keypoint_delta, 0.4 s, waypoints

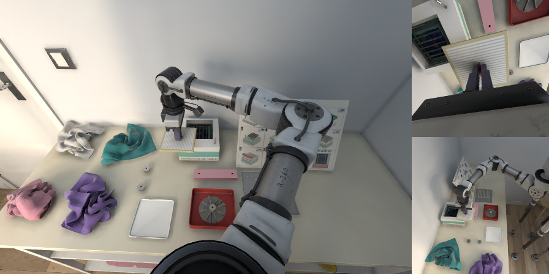R -103 488 482, 0 100 0, -6 0 -100, 7. Base. Head 2 46. Camera 675, 0 72 70, 100 0 0

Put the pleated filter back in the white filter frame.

R564526620497500495499500508 E500500
